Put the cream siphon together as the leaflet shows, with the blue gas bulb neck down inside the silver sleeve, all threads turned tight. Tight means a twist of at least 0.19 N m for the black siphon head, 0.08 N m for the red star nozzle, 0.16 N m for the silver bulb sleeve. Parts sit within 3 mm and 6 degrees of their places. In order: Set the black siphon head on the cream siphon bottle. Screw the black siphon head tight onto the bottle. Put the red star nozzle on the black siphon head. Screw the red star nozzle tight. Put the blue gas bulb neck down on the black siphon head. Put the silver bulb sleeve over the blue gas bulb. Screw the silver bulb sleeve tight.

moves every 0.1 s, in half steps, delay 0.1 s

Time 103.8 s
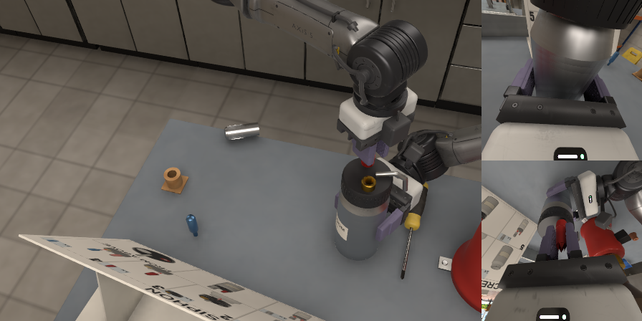C551 R532654370500600500591500542017e484612436 L529689363427501432432500573078e628640383

R501500501500620500500e500488503
R501500501500622497500
R503500500499622499500
R503500500500622500500e501490501
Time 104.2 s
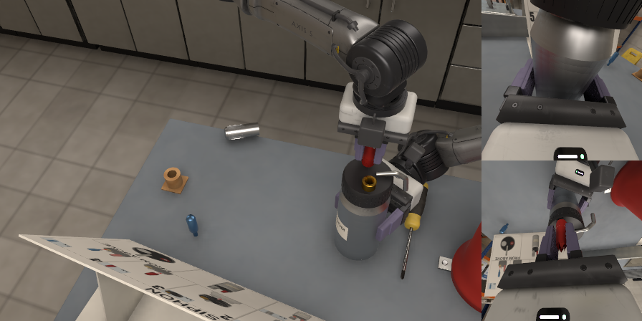C551 R532654370500600500590500457017e484611437 L529689363426501432432500574078e628640383

R503500500500620500500
R500500500499620499500e500484503
R501500501499618499500
R503500500499602499500
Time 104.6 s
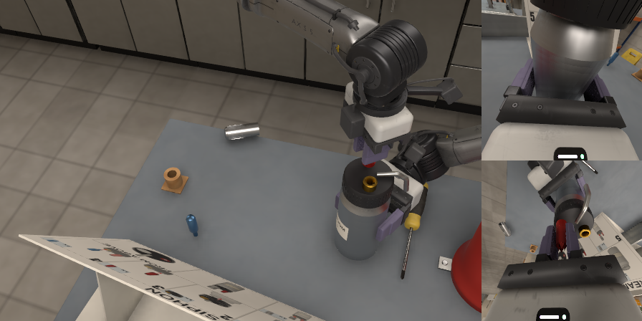C551 R532654370500600500523500403017e484608437 L529689363427501432432499573078e628640383

R503500500500582500500
R501500499500564500500e503488503
R501500499499552499500
R500500500499540499500
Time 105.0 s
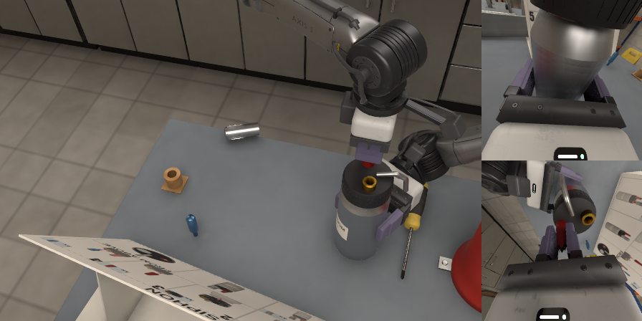C551 R532654370500600500462500408017e485606437 L529689363426501433433500574078e628640383

R500500500500532500500
R500500500500520500500
hold
hold
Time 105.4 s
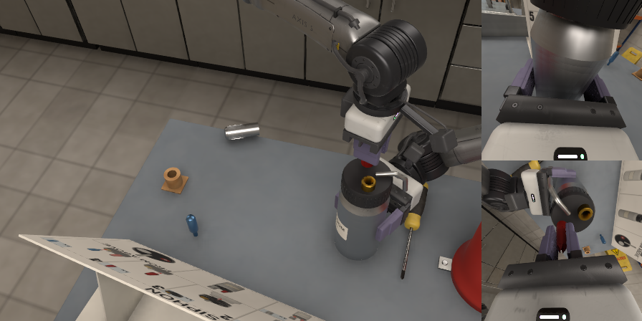C551 R532654370500600500441500419017e485605437 L529689363426501432432500574078e628640383

R500500500500500500511
hold
hold
hold
hold
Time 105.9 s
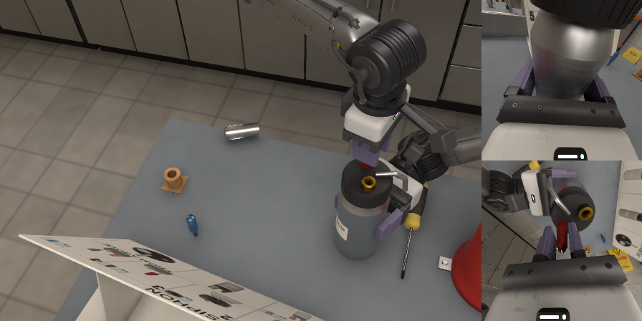C551 R532654370500600499441500419028e485605437 L529689363427501432432500573078e628640383

hold
R500478500
R497456500500498500500
R487444499500490500500
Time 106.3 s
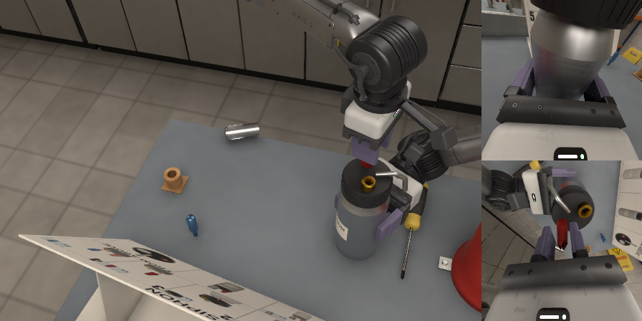C551 R532651371500600499441500419028e485605437 L529689363427501432432500573078e628640383

R467446500500476500508
R442460501500456500500
R419480502500438500500e466498525
R401508501501424501500
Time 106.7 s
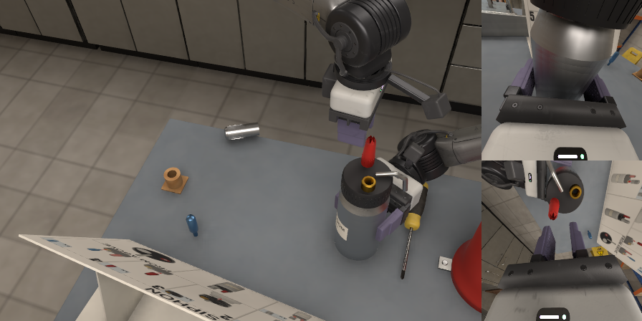C551 R523642371501600499462500408028e483601440 L529689363427501432432500573078e628640383

R395528501500414500500
R397552502500408500500
R401566501499408501500e460542526
R404576501499406501500e465544522
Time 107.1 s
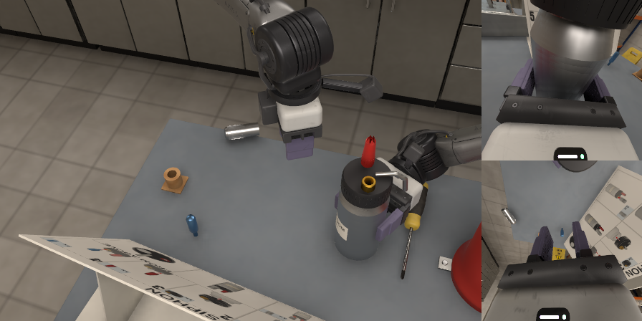C551 R502649371501600500524500403036e473607446 L529689363427502432432500573078e628640383

R405576502500406500500e471542519
R405576502501408501500
R405576502499408501500
R404578501499408501500
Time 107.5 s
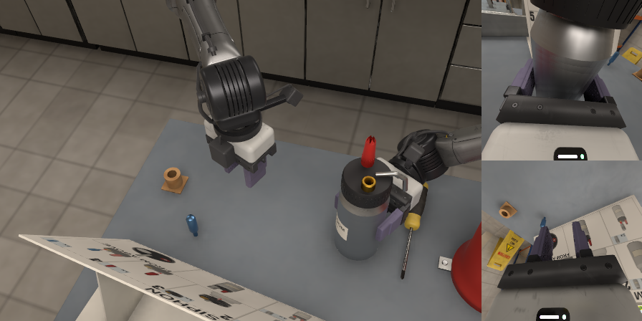C551 R482665371500600501579500439036e467616451 L529689363427502432432500573078e628640383

R407578501499408501500
R415578500500416500500
R426578500500428500500e503540497
R449572499499448501500e505532494
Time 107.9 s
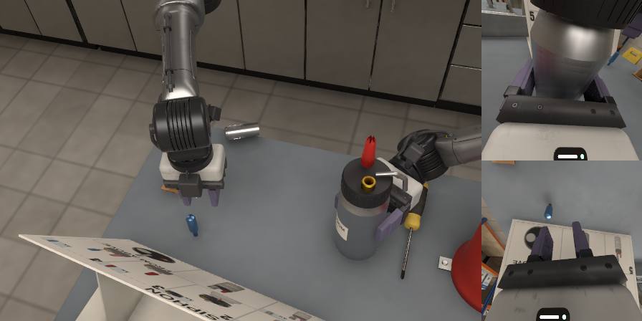C551 R462682372501600500600499498036e464627453 L529689363427501432432500573078e628640383

R470562500499466501500
R486536501
R496512499
hold
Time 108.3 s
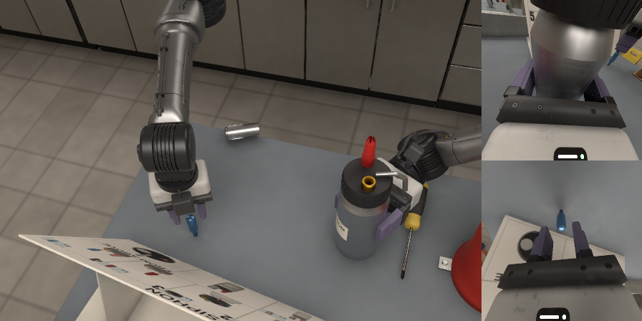C551 R457693372500600500598500519036e465633452 L529689363427501432432500573078e628640383

R501500499500500500500
R500500500
hold
R500502500
R500510500
R500520500
R499528499
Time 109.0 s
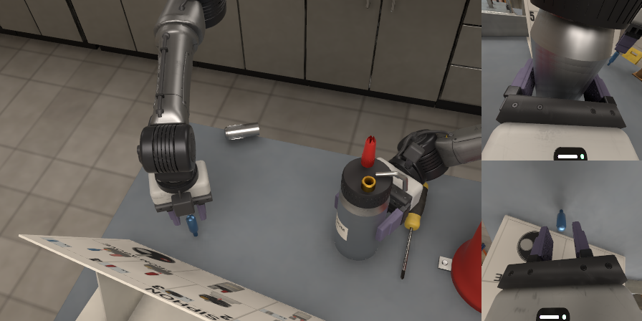C551 R457694372500600500598500518036e465633452 L529689363427501432432500573078e628640383

R500532497
R500532500
R500526500
R499514499
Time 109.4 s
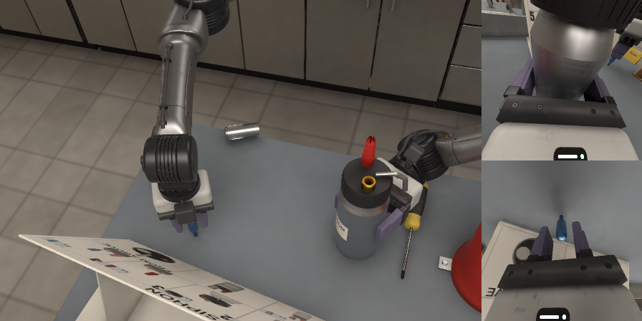C551 R456700372500600500598500518036e467637451 L529689363427501432432500573078e628640383

hold
hold
R500500500500500500474
hold
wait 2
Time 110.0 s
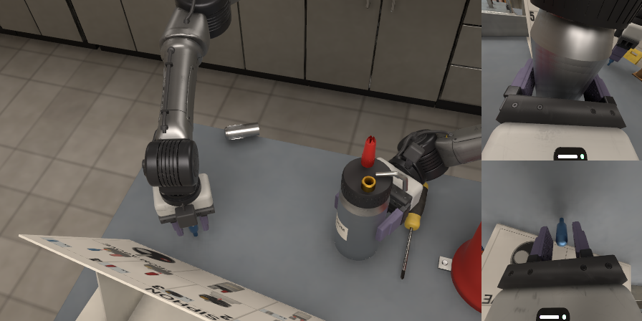C551 R456702372500600500598500519036e467638451 L529689363427501432432500573078e628640383

hold
hold
hold
hold
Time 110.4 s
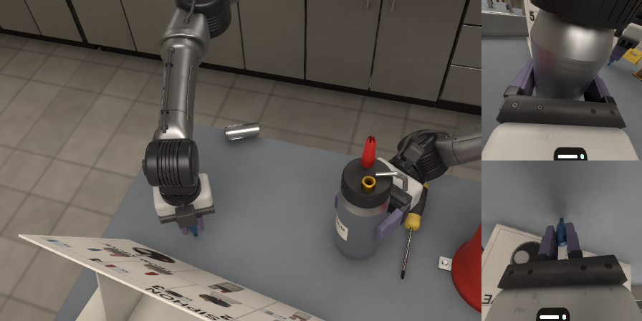C551 R456702372500600500598500519017e467638451 L529689363427501432432500573078e628640383

hold
R500500500500500500504
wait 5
R503476500
R508452500
R521430495500502500500e492458506
R541420491500504500500e496452499
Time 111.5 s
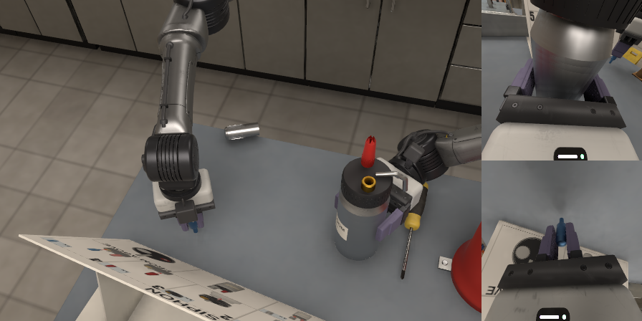C551 R457697372500600500598500518017e466636452 L529689363427502432432500573078e628640383

R560416488500506500500
R576416489500508500500
R584416486500510500500
R587418485501510499500
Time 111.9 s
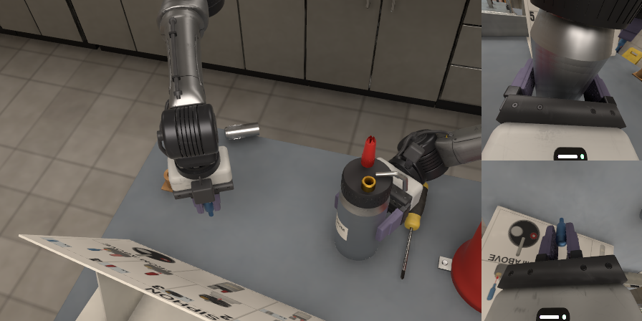C551 R469680370500600499599500514017e466626451 L529689363427501432432500573078e628640383

R587418485501510499500e526454475
R586418484500510500500e530454473
R586416484500508500500e536454470
R587418485500508500500e539454473
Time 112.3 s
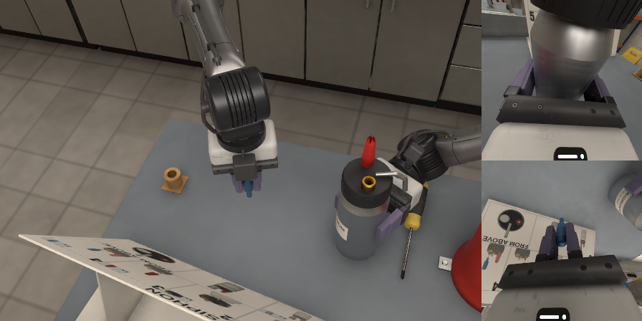C551 R487662366500600500600500506017e471617447 L529689363427501432432500573078e628640383

R590422485500510500500
R591430484501510499500
R597444484501510499500
R600460484500508500500
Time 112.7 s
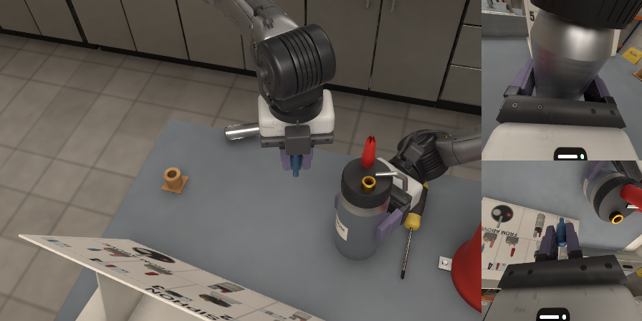C551 R506646363500600500600500500017e480608440 L529689363427501432432500573078e628640383

R594488484500508500500e554488468
R582506486500506500500e547496473
R558520491500504500500e530506482
R532524495499502499500e514512488
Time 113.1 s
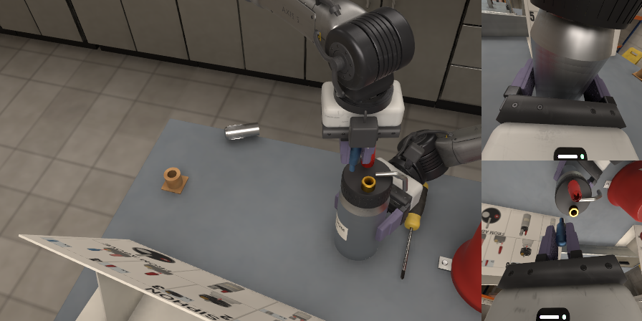C551 R526642360500600500600500494017e491605433 L529689363427501432432500573078e628640383

R513518498499502499500e503506497
Re500500500
R500500500
hold
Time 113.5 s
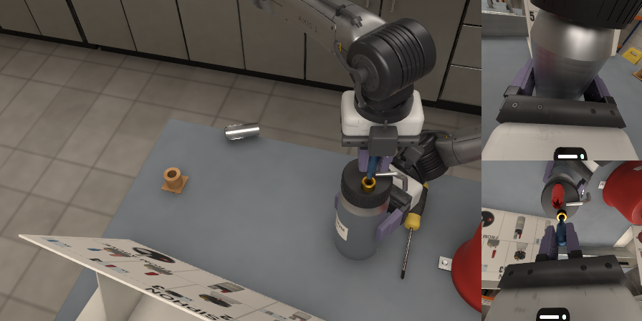C551 R530645359500600500600500493017e493607432 L529689363427501432432500573078e628640383

R500500500
R499504499
R500510497501500501500
R500514497
R501516499
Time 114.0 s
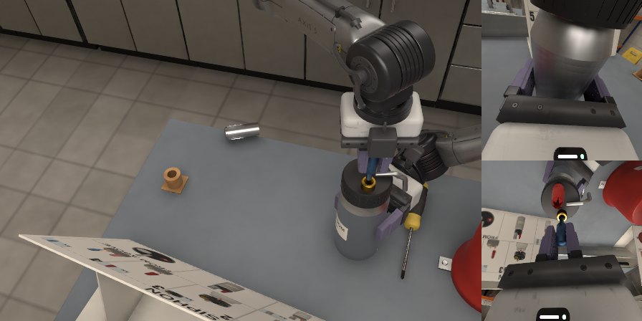C551 R530646359500600500600500492017e493607432 L529689363427501432432500573078e628640383

R500516500
R500516500
R500514500
R500510500
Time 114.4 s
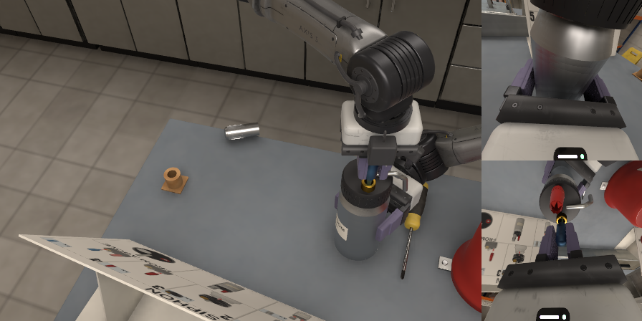C551 R530650359500600500600500493017e493609431 L529689363427501432432500573078e628640383

R500506500
hold
hold
R500502500500500500512
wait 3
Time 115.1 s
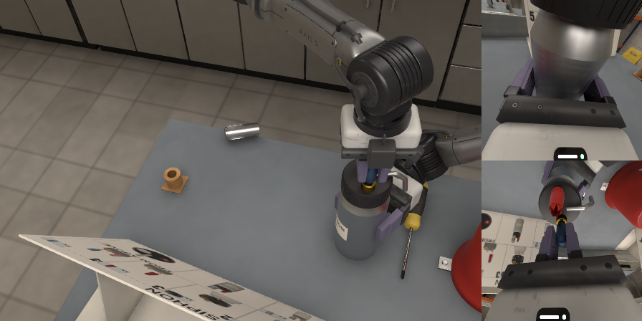C551 R530651359500600500600500493017e493610431 L529689363427501432432500573078e628640383

hold
hold
hold
hold
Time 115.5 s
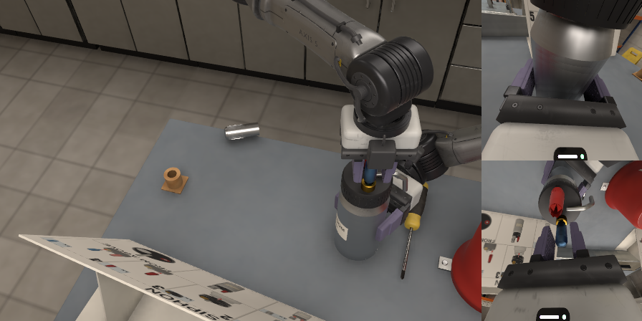C551 R530651359500600500600500493029e493610431 L529689363427501432432500573078e628640383

R499478501
R495458506500496500500
R485448519497488500500
R473456535494480500515
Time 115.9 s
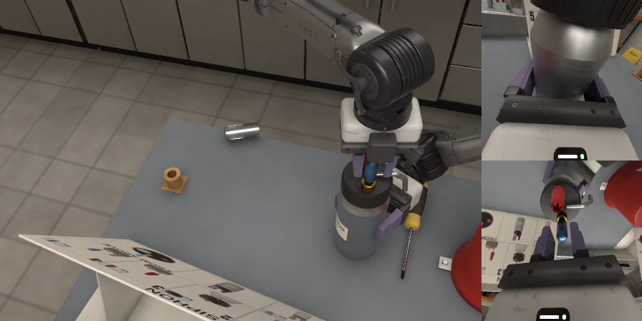C551 R530647360500600500600500494029e493608432 L529689363427501432432500573078e628640383

R457474555492468500500
R442494571489456498500e405498570
R435520582487448496500e394516585
R435542584486444495500e399536589
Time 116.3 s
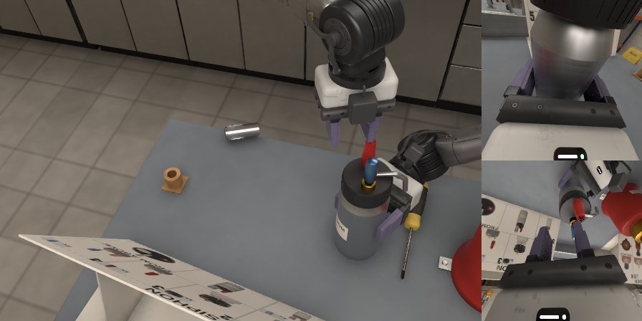C551 R522641370501600494599500516043e479605442 L529689363427501432432500573078e628640383

R438560582487442493500e406548595
R439568580488442492500
R441574579488442492500
R442576580490442490500
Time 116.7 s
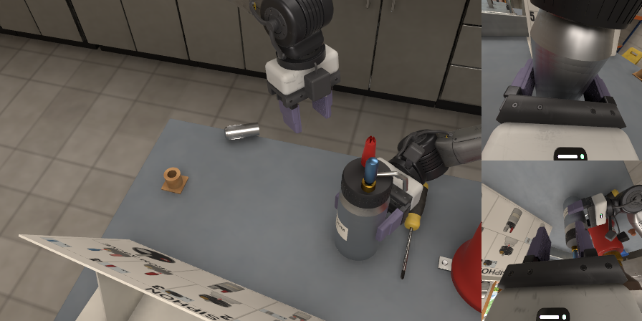C551 R508652388509598485584500555044e459614462 L529689363427501432432500573078e628640383

R444574581490444488500
R442572580491444486500
R442572580492444488500
R444574581494442486500e478532591
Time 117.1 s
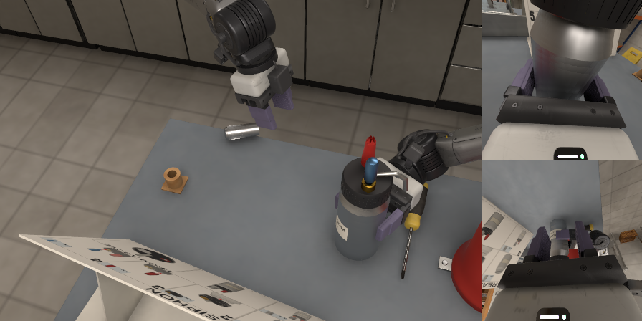C551 R496668405524596484554500584044e447626484 L529689363427501432432500573078e628640383

R444574581497442486500e483522586
R444572581497444486500
R448574574498448487500
R454576564500456489500
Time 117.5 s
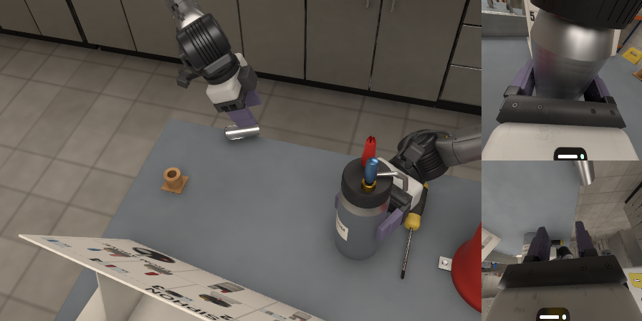C551 R484683422538592494515500599044e443632503 L529689363427502432432500573078e628640383

R468572546500468492500
R478560529500480494500
R489536515500490497500
hold
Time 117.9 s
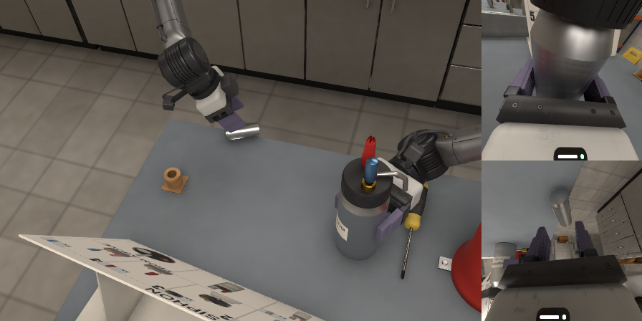C551 R477698433545589504491500600044e443636509 L529689363427501432432500573078e628640383

hold
hold
hold
R501510499
R501522499501498501500
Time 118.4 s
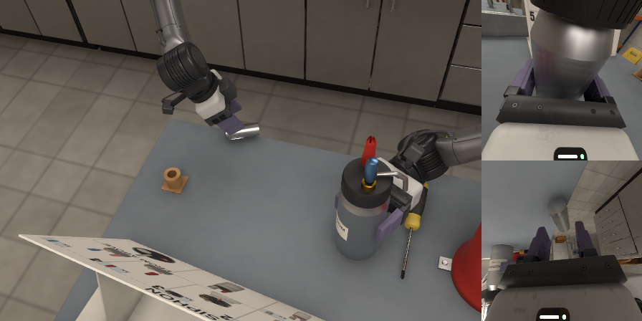C551 R476700433545589504489500599044e443637509 L529689363427501432432500573078e628640383

R500532497
R500534497
R499532499
R500526500
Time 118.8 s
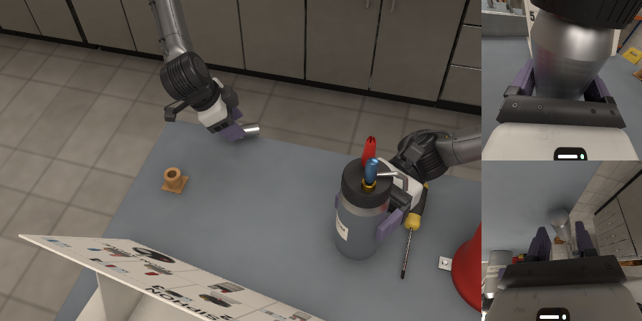C551 R476705433545589506488500599044e444639507 L529689363427501432432500573078e628640383

R500516500
hold
hold
R499498499500500500473
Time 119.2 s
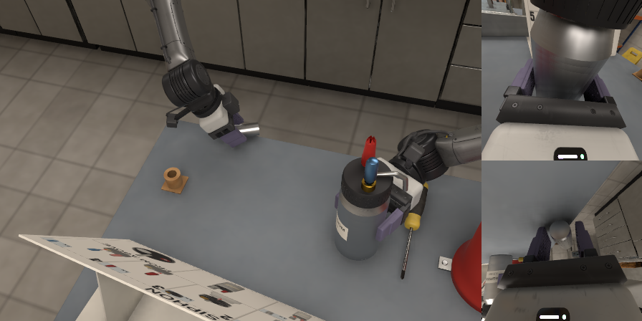C551 R476709433545589506489500599044e444640506 L529689363427501432432500573078e628640383

hold
hold
R500500500
hold
hold
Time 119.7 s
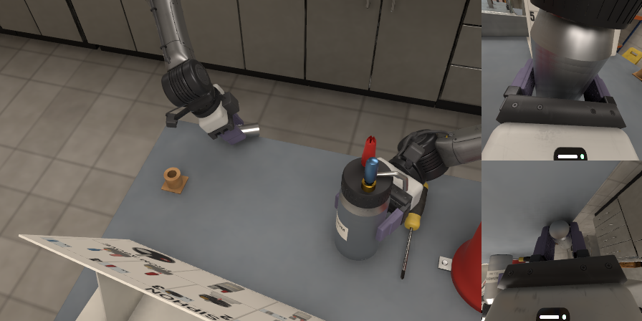C551 R476709433545589506489500599029e444640506 L529689363427501432432500573078e628640383

hold
hold
R503476497500498503500
R505448491500496506500e497474497
R515424478498488514500e498470485
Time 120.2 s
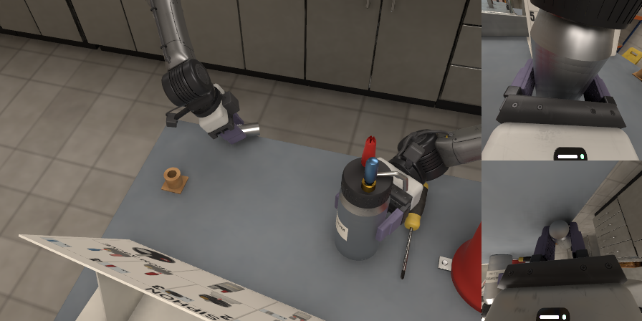C551 R477707433544590506488499599028e444640506 L529689363427501432432500573078e628640383

R524416465495478523500e500472467
R536412449491470533500
R544408435487464543500
R550408429485460546500
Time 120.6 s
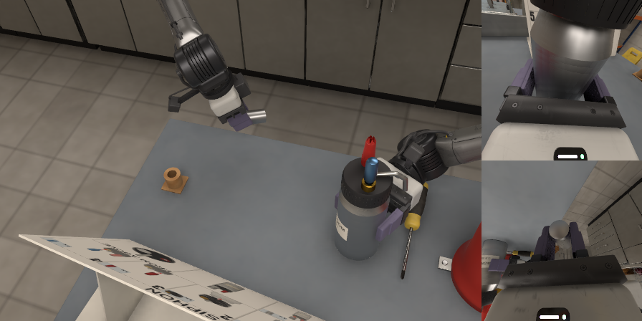C551 R481690426528596507474500597028e444633499 L529689363427501432432500573078e628640383

R550406426480458545500
R548406425476458543500e531450408
R551406425472460542500e535444415
R552406423469460539500e537444425
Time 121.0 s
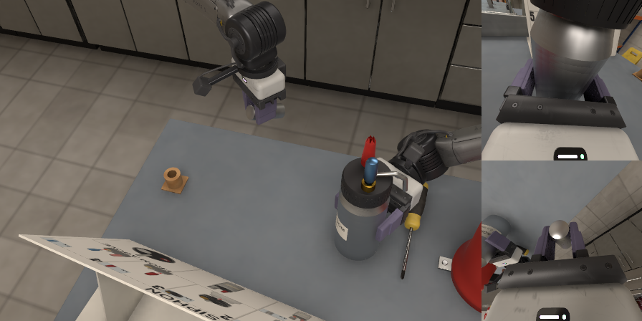C551 R492670410494600497446500584028e449625480 L529689363427501432432500573078e628640383

R554406422467458535500e539446435
R555402420463458534500
R557404422462460533500
R558406420460460528500
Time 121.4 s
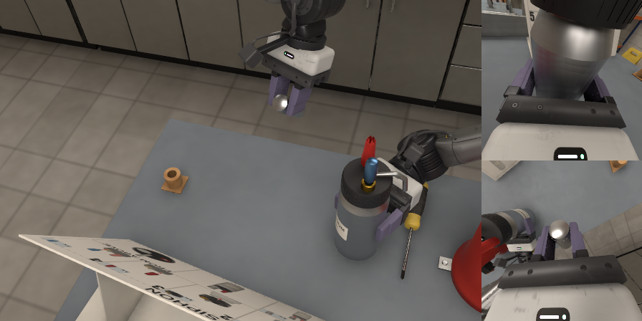C551 R503650393473591468424500564028e457613465 L529689363427501432432500573078e628640383

R561408417456458524500
R568424413454458520500
R572442411454458517500
R569470414457462514500
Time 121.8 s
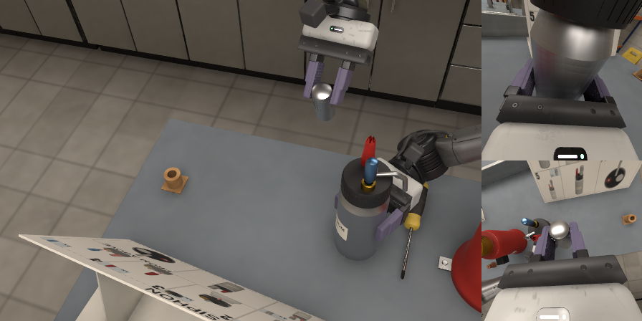C551 R516631376472570434408500539028e465606456 L529689363427501432432500573078e628640383

R561496426464468510500
R543518447475478504500
R527524468485486502500
R511520485
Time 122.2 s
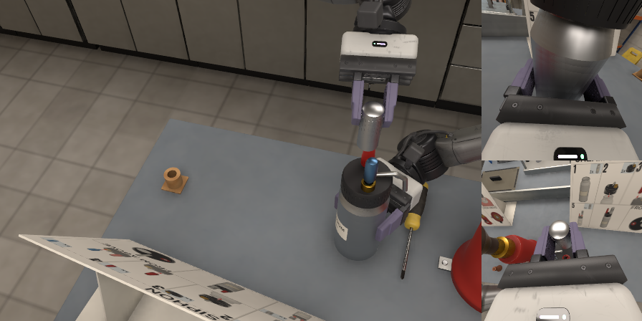C551 R529628360485548414401499517028e470610449 L529689363427501432432500573078e628640383

R504510496497498500500
hold
hold
R497506500
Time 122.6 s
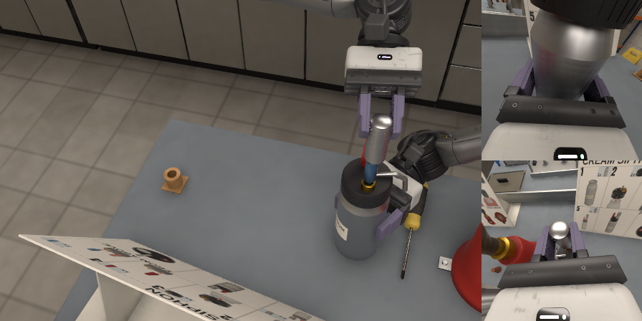C551 R531631359487545412401499514028e471612447 L529689363427501432432500573078e628640383

R496512499
R497524500499500499500
R497532500e497512500
R500542500
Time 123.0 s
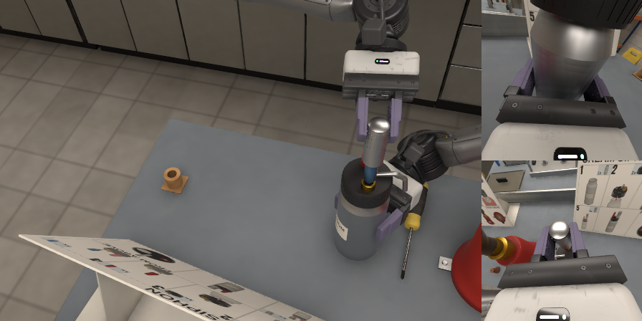C551 R530633359487545412401500514028e470614448 L529689363427501432432500573078e628640383

R500544500
R500544500
R500538500
R500528500
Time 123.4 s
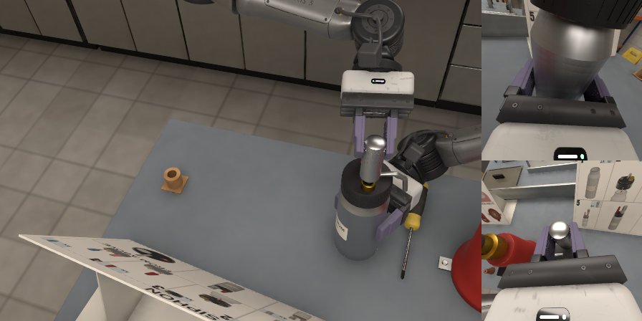C551 R530642358487545411401500514028e470618447 L529689363427501432432500573078e628640383

R500522500
R500516500
R500512500
hold
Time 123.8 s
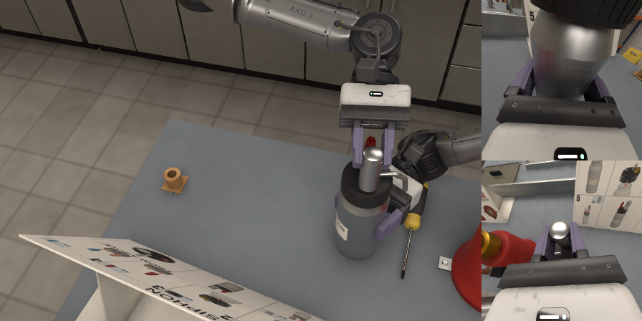C551 R530647358487545411401500514028e470621447 L529689363427501432432500573078e628640383

hold
R500504500501500499510
R500504500501500499508
hold
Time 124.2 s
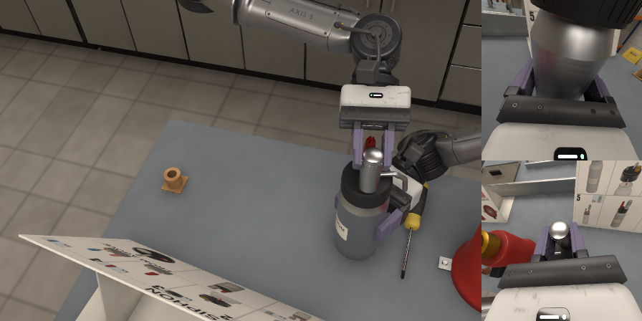C551 R530648358487545412401500514028e470621447 L529689363427502432432500573078e628640383

hold
hold
hold
R499498499513500498500
R499498499537502496500
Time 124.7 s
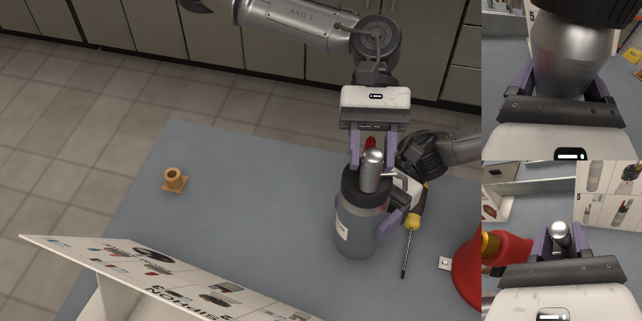C551 R530648358488545412401501514036e470622447 L529689363427501432432500573078e628640383

R499494499561500494500e522470482
R500494500579498489500e536476470
R501496501589492490500
R504494504592486490500
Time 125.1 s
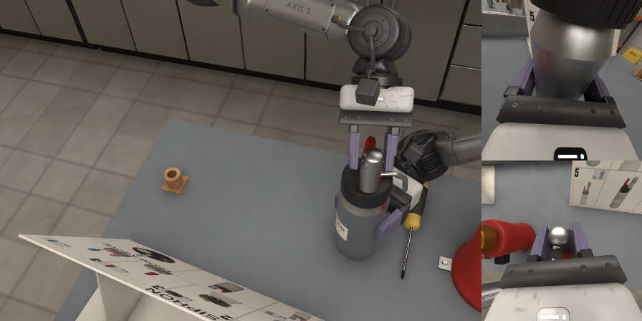C551 R530648358490576436401500514036e474616443 L529689363427501432432500573078e628640383

R504496507585480491500
R504498507571478495500e576484453
R503498506548482498500
R501498501521492501500
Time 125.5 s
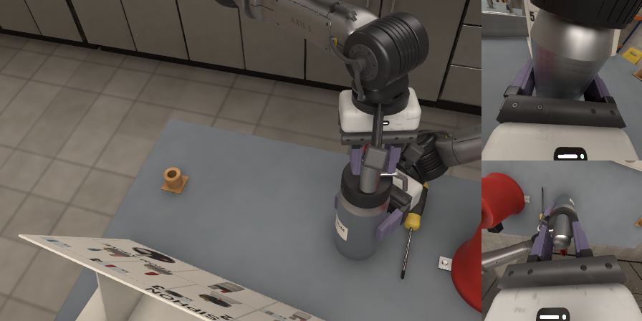C551 R530647359500600491400500501036e489612433 L529689363427501432432500573078e628640383

R499500501
hold
R499500499500500500500
hold
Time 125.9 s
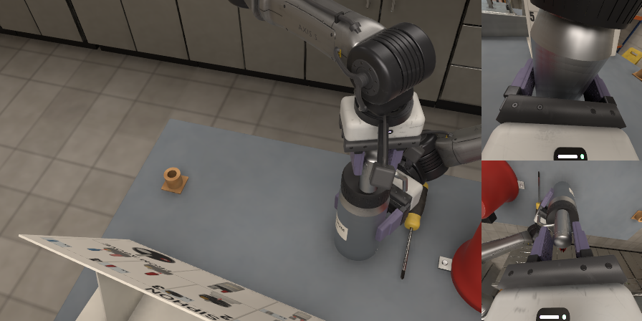C551 R531647360500600500400500497036e493611431 L529689363427501432432500573078e628640383

R500500500
R500500500500500500481
R500500500
hold
hold
